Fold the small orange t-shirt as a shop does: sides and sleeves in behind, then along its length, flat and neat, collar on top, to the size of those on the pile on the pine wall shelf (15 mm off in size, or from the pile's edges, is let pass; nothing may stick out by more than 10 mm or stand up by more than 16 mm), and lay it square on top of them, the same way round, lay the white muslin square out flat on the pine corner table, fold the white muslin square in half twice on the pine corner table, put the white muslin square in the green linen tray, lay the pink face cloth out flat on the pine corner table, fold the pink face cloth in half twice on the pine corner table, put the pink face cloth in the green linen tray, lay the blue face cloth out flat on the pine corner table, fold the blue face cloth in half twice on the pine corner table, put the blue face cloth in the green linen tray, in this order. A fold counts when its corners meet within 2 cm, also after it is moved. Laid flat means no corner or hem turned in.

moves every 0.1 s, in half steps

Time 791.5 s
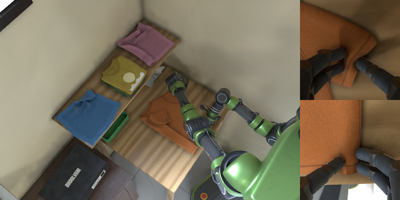C564 R565923417497600496558505581015t500484645i512516646m488515646e644878380 L524923467496600494574507567013t500517645i512486647m488486647e539842379

R494500489t500504500i500496500m500496500 L495500491t500496501i500506500m500506500
R495500491t500504500i500496500m500496500 L495500491t500496500i500506500m500506500
R495500491i500496500m500496500 L494500489t500495500i500505500m500506500
R495500491t500503500i500496500m500496500 L494502489t500494500i500506500m500506500
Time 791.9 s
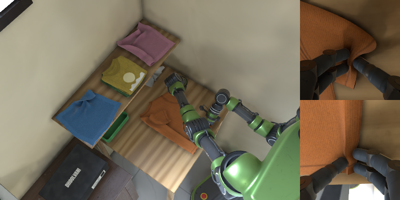C564 R564923416497600496558505581006t500488645i512512646m488511646e644878380 L523923466496600495574507567003t500512646i512492647m488493647e538843378

Rt500503501i500496500m500496500 Li500506500m500506500
R498500494t500503501i500496500m500495500 Lt500495500i500505500m500506500
Rt500503501i500495500m500495500 Lt500494499i500506499
Rt500504500i500495500m500495500 Lt500493499m500505499
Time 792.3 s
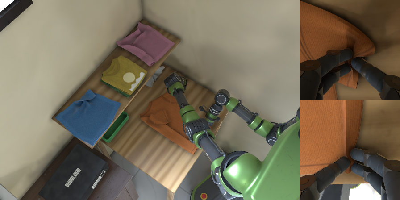C564 R564923415497600496558506581000t500492646i512509647m488508647e644878380 L522923465496600495574507567000t500510647i512495648m488496648e538844377

Rt500505500i500494500m500494500 Lt500491496i500507497m500508496
Rt500503500i500494499m500493499 Lt500479489i500516492m500518491
Rt500500499i500493499m500493499 Lt500469480i500525486m500526485
Rt500508496i500492496m500492496 Lt500467477i500527484m500528483
Rt500521489i500483491m500483491 Lt500468478
Rt500531481i500476486m500476486 Lm500527484
Rt500533478i500475485m500474484
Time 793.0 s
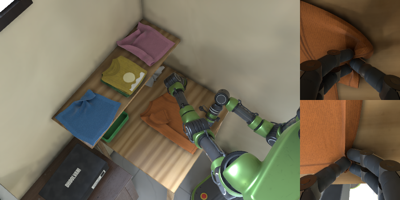C564 R564923415497600495558506581000t500493645i512504647m488505647e644878380 L522923465496600494574507567000t500508646i512496647m488497647e538844377

Rt500532479
hold
hold
R501500497502500499500 L499498496500498500500
R501496497 L498492494502496499500
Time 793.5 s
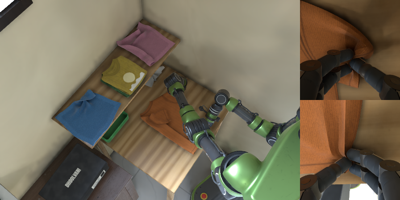C564 R564923415497600496558505581000t500494645i512504646m488505647e644878380 L522923465496600494574507567000t500508646i512496647m488497647e538844377

R501494497503500497500 L496484495503494497500
R499490496503500497500 L496480493505494496500
R499488496505500496500 L496476493507494496500
R498488494 L497476491507494496500
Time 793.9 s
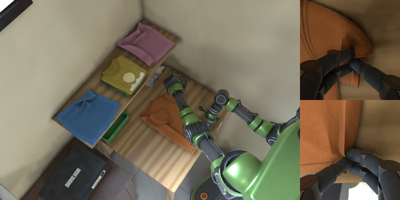C564 R564922415498600497558503581000t500494645i512504646m488505647e644878379 L522921465498600496572504570000t500508646i512496647m488497647e538847374

R498488494504500499500 L497476491505494496500
R499488496504500499500 L497476492506494498500
R499490496504500499500 L498480494
L499488496504496499500
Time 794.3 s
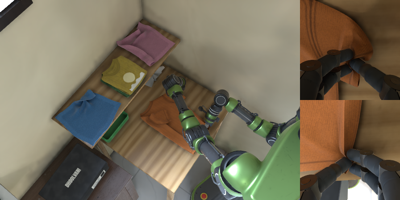C564 R563921415499600499558501581000t500494645i512504646m488505647e644878379 L521918464499600499570501572000t500508646i512496647m488497647e539851371

hold
hold
L501498497500500500500
hold
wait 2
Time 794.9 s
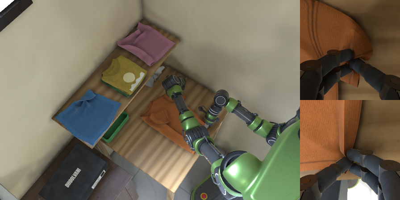C564 R563920415499600500558500581000t500494645i512504646m488505647e644878379 L521917464500600500569500572000t500508646i512496647m488497647e539851370

R501496496503500497500 L498492494503498497500
R498494494505500496500 L494484489507496496500
R496492493508500493500 L489474485508494493500
R494490489510500492500 L485466480510494492500
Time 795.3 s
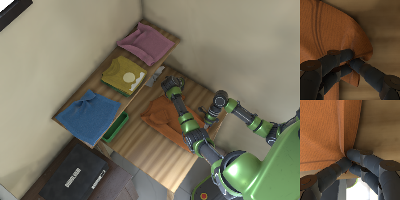C564 R563919414502600503558497581000t500494645i512504646m488505647e643878379 L520914463502600503567496574000t500508646i512496647m488497647e538853368

R492490488512500492500 L481460475512492492500
R491488486512500492500 L479460469511492490500
R490488482512500492500 L475460464513492489500
R489488480514500491500 L471460459513492489500
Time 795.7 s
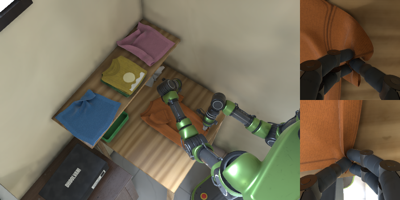C564 R562918412507599509558489581000t500494645i512504646m488505647e642877380 L517908458507599510564488576000t500508646i512496647m488497647e537858362

R487490481514500491500 L467464454515490489500
R487492479514500491500 L464466449514490487500
R486492477516500490500 L462472445514490487500
R485494475515500489500 L459478442514490487500
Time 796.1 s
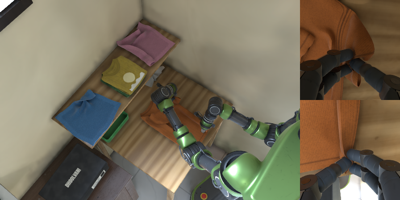C564 R560917409512598517557479580000t500494645i512504646m488505647e640877380 L511903451513597519558477578000t500508645i512496647m488497647e536863353

R485496475515500489500 L460484444514490487500
R485498475515500489500 L460490446514490485500
R485498475516500490500 L464498449514490485500
R485500475516500490500 L467504452514490485500
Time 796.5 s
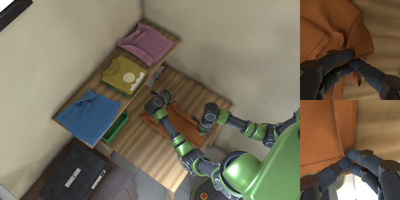C564 R557916406518595525555469577000t500494645i512504646m488505647e637877380 L505902443520594527552467579000t500508645i512496647m488498647e535866345

R486502477516500490500 L468510456514490485500
R487504479515500489500 L471516459514490485500
R487504481515500489500 L473522463514490485500
R488506483516500490500 L476528466514490485500
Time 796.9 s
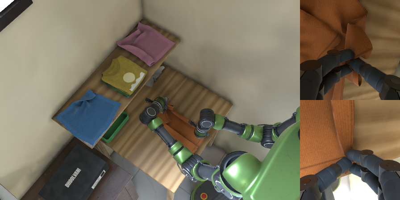C564 R555917403523592533553460574000t500494645i512504646m488505647e634877379 L500905437526590535544457579000t500508645i512496647m488498647e535869339

R490508484514500491500 L479532469514490485500
R493508485514500491500 L480534473513490487500
R494508487514500491500 L484536478513492487500
R497508491514500491500 L487538481511492488500t500469479
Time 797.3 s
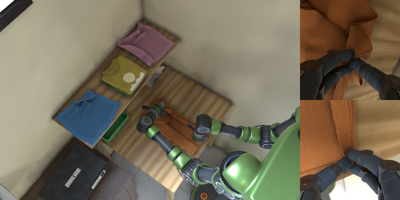C564 R553918401528587540551451571000t500494645i512504646m488505647e631876379 L497910433531585543537448577000t500508645i512496647m488498647e535870335

R497508492512500492500 L491536486511492488500
R498508494510500492500 L494536489511492488500
R498508494510500492500 L496534493509494489500
R501508496508500493500 L498530494507494489500
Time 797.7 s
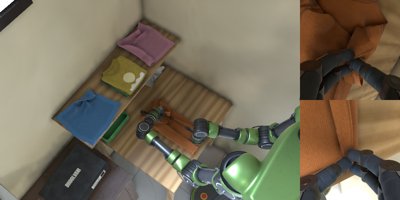C564 R553920400532584545549445568000t500494645i512504646m488505647e629876378 L496916432534581548530442576000t500508645i512496647m488498647e535871333

R501504497507500496500 L499520496
L501510497503498497500
hold
hold
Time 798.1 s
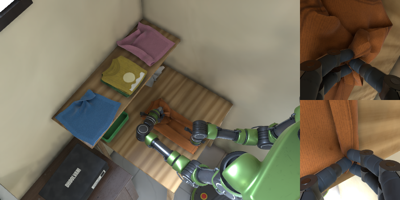C564 R553920400533582547548443567000t500494645i512504646m488505647e628875378 L496918431536579550528440575000t500508645i512496647m488498647e534871333

hold
hold
hold
hold
R504500501 L503498501
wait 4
L500498494
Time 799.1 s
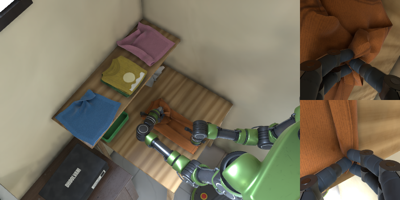C564 R553920400533582547548443567000t500494645i512504646m488505647e629876378 L496918431536579550528440575000t500508645i512496647m488498647e534871333

L495498487
R501500497 L494500483
L494500481
R499500498 L494502481
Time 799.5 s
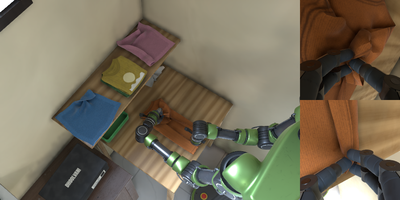C564 R553920400533582547548443567000t500494645i512504646m488505647e628876378 L494918429536579550528440575000t500508645i512496647m488498647e534871332

R499500498 L494500481
L495500485
hold
hold
